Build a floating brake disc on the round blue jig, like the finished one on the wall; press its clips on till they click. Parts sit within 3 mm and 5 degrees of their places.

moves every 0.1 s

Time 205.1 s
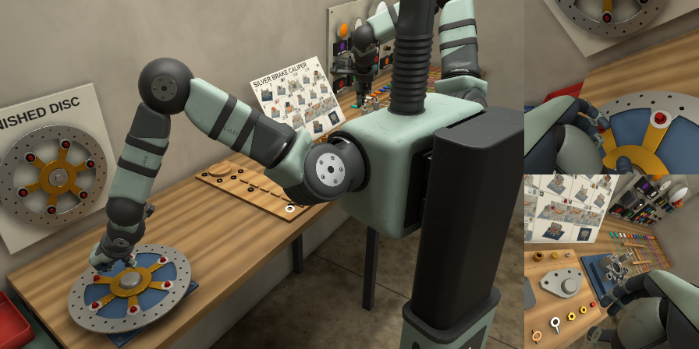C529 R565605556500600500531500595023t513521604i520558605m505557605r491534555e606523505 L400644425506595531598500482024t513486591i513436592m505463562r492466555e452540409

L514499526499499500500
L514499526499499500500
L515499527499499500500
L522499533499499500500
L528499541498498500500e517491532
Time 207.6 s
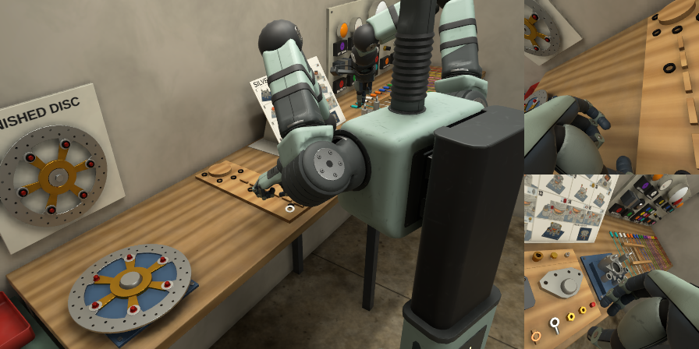C529 R565605556500600500531500595023t513521604i520558605m505557605r491534555e606522505 L492645486504598518600497497024t513486591i513436592m505463562r492466555e500536462

L536508503499499500500e509520517
L522511501e506519515
L510508499e502512509
hold
hold
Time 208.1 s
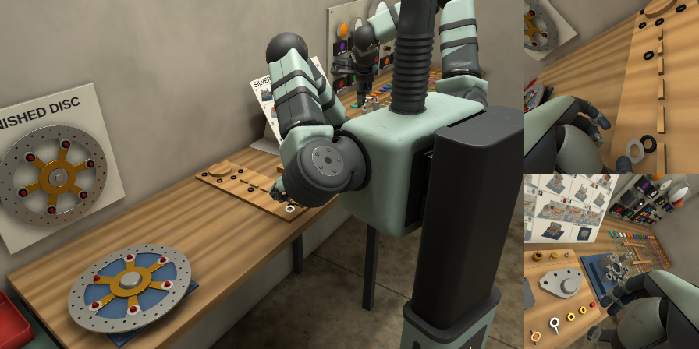C529 R565605556500600500531500595023t513521604i520558605m505557605r491534555e606523505 L501648486503598517600497498024t513486591i513436592m505463562r492466555e504544468

hold
hold
hold
L499500499
hold
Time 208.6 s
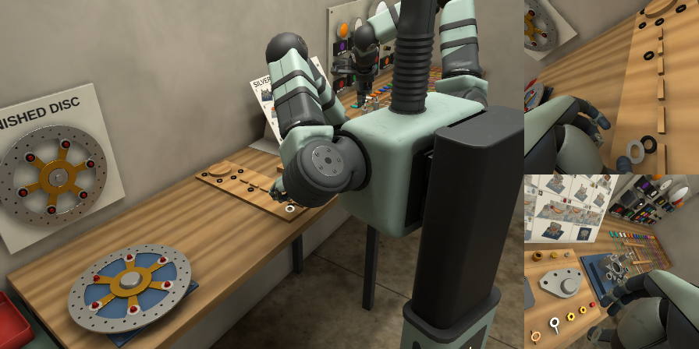C529 R565605556500600500531500595023t513521604i520558605m505557605r491534555e606523505 L501648486503598517600497498024t513486591i513436592m505463562r492466555e504544468

L499500498
L499500498
hold
hold
L501505499500499500500
L502512499e497515509
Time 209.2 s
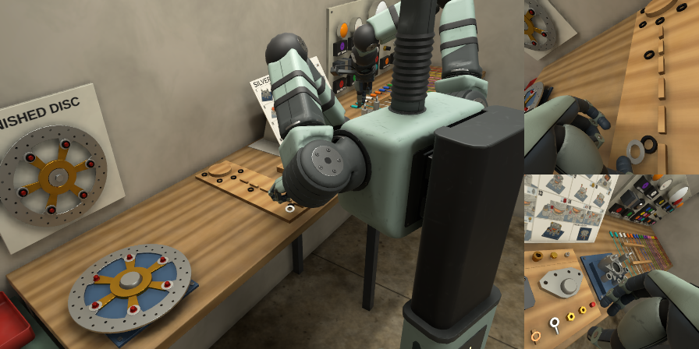C529 R565605556500600500531500595023t513521604i520558605m505557605r491534555e606523505 L500649486503598517600497498024t513486591i513436592m505463562r492466555e504545468

L502515499500499500500e493522511
L502514499e495519510
L501513500
L501511500
L501506500
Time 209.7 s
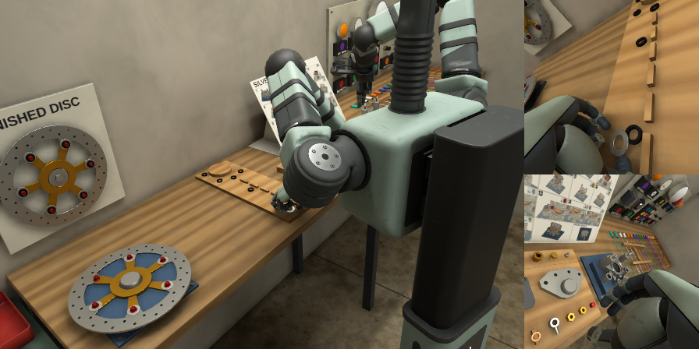C529 R565605556500600500531500595023t513521604i520558605m505557605r491534555e606522505 L501657487503598517600497499024t513486591i513436592m505463562r492466555e503554473

hold
hold
hold
Lt501498500i501503500
Lt501497500i501505500
Lt501497500
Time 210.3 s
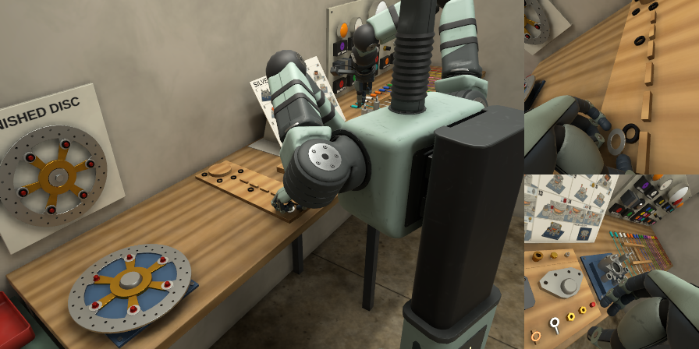C529 R565605556500600500531500595023t513521604i520558605m505557605r491534555e606522505 L501658487503598517600497499021t514484591i514438591m505463562r492466555e503554473

Lt500497500i500505500
Li500505500
Lt500498499i500505500
Lt501497499i501505500
Lt501496500i501505500
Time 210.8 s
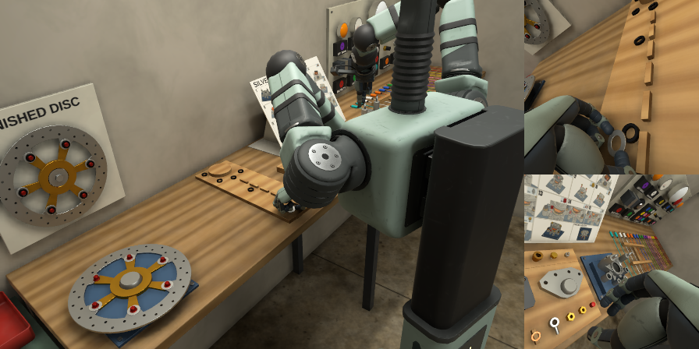C529 R565605556500600500531500595023t513521604i520558605m505557605r491534555e606522505 L501658487503598517600497499014t514481590i514445592m505463562r492466555e503554473

Lt500499500i500501500
Lt500498500i500502499m500500499r500500499
Lt500497499i500503498m500500497r500500497
hold
L499498499t500496499i501505499m500500497
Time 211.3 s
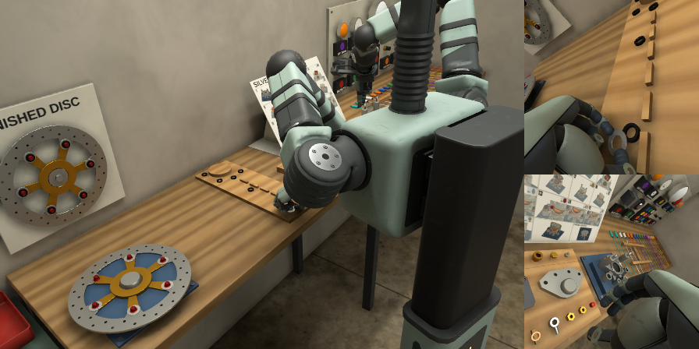C529 R565605556500600500531500595023t513521604i520558605m505557605r491534555e606522505 L501657487503598517600497499012t514479591i515446591m505463560r492466553e503554473

L499495499m500500497r500500498
L499489499r500500498
L499482498
L491479497500501500500t500497498m500500497r500500498
L476480495499504500500
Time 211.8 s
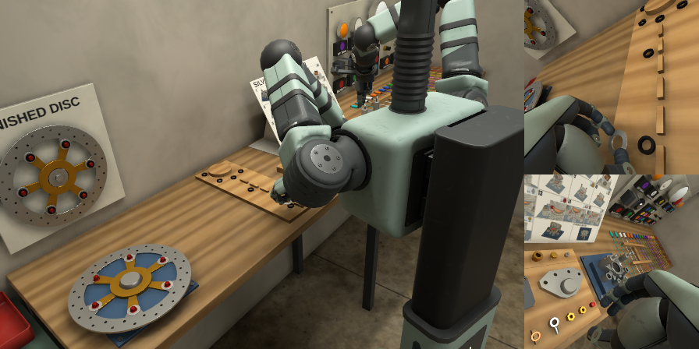C529 R565605556500600500531500595023t513521604i520558605m505557605r491534555e606522505 L498649487503599517600497497011t514478591i515446592m505463556r492466550e500547470

L462485493499507501500
L452493490499508501500r500499499
L448498487498508501500e452497475
L449500486498508501500
L450500484499508501500
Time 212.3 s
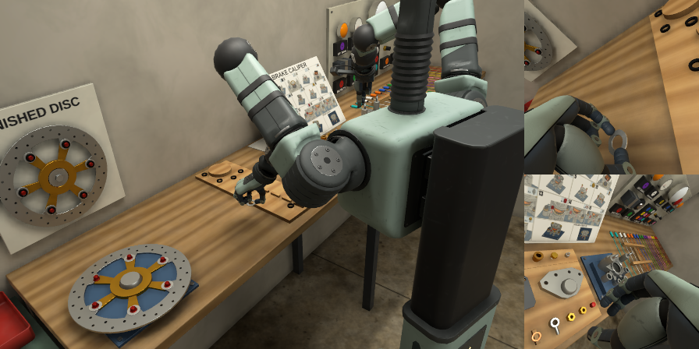C529 R565605556500600500531500595023t513521604i520558605m505557605r491534555e606523505 L471647482504599513598498483011t514478591i515446592m505463555r492465549e477542457

L451499482499508501500
L453499481498508501500
L454500480498508501500
L454500478498509501500
L455499477499509501500e468514429
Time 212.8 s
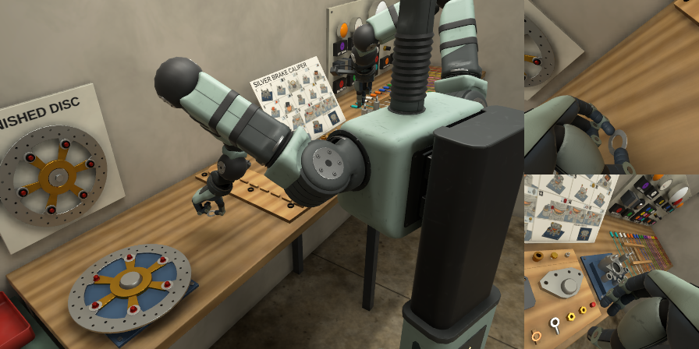C529 R565605556500600500531500595023t513521604i520558605m505557605r491534555e606523505 L447647473504599510595499469011t514478591i515446592m505463555r492465549e453544428

L456499475499508502500e476519427
L457499473498508502500
L458499472498509501500
L460498471498509501500
L461499469498509502500
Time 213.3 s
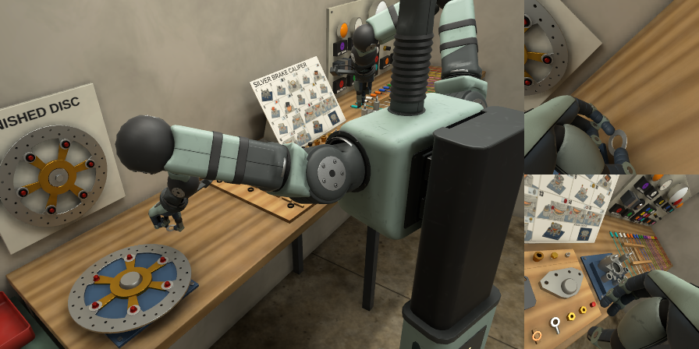C529 R565605556500600500531500595023t513521604i520558605m505557605r491534555e606523505 L420646457503600506588500453011t514478591i515446592m505463555r492465549e445556389

L463500468498509502500e509509464
L464501466498508501500e512483489
L464499464497508501500e511472504
L465499462497508501500e508478507
L466499460499508501500e504485509
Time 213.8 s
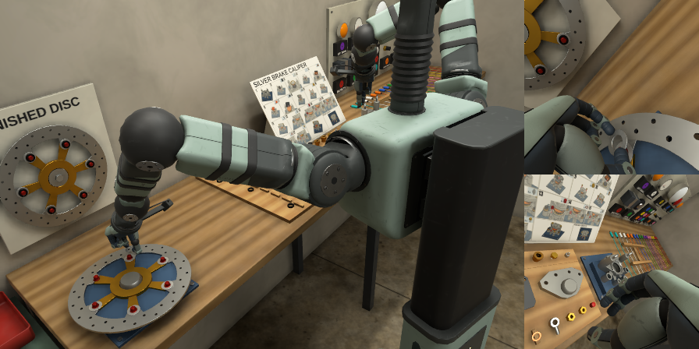C529 R565605556500600500531500595023t513521604i520558605m505557605r491534555e606523505 L399647438502600502580500440011t514478591i515446592m505463555r492465549e450551381

L468500460499508501500e500491512
L471500462499507502500e496497514
L477501469499506501500e494502513
L485503478499504501500e493506510
L492504487500502501500e494507506
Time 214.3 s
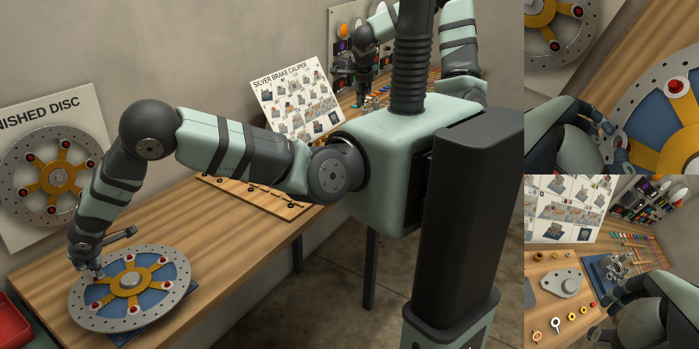C529 R564605556500600500531500595023t513521604i520558605m505557605r491534555e606523505 L385648421500600500572500431011t514478591i515445592m505463555r492465549e448549387

hold
L501499499
hold
hold
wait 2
L502499501
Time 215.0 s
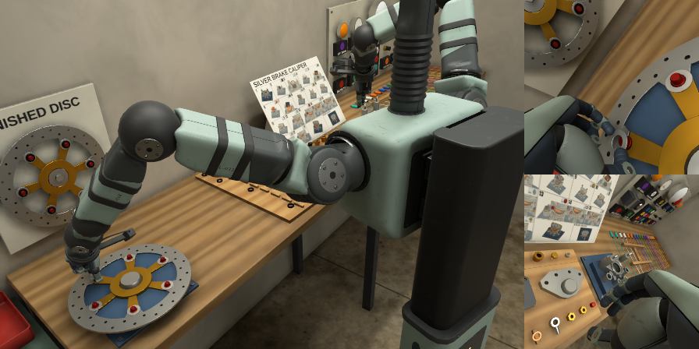C529 R565605556500600500531500595023t513521604i520558605m505557605r491534555e606523505 L384649421500600500572500431011t514478591i515445592m505463555r492465549e448550388

hold
L502498500
hold
hold
L502502501
L502506501e496504507
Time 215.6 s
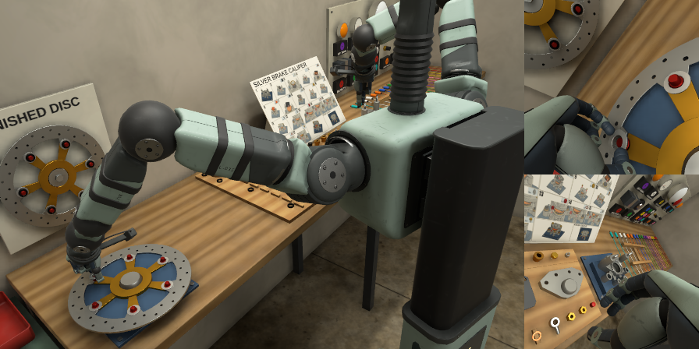C529 R565605556500600500531500595023t513521604i520558605m505557605r491534555e606523505 L385649421500600500572500431011t514478591i515445592m505463555r492465549e448550388

L501507500e495505509
L501506500e496504506
L502503500
hold
hold
hold
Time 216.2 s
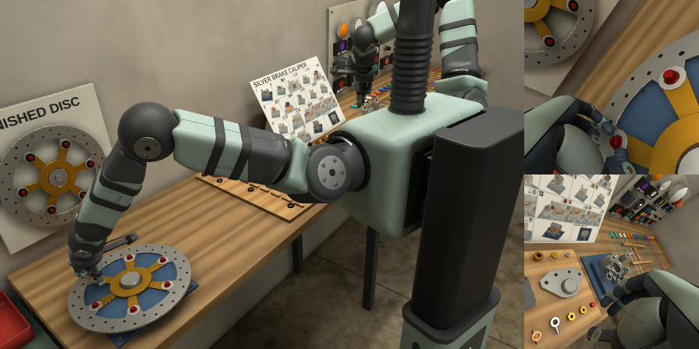C529 R565605556500600500531500595023t513521604i520558605m505557605r491534555e606523505 L385652421500600500572500431011t514478591i515445592m505463555r492465549e446551390

Lt499499499i500504498
Lt500499500i500502500
Lt500501500i500499500
hold
Li500498500
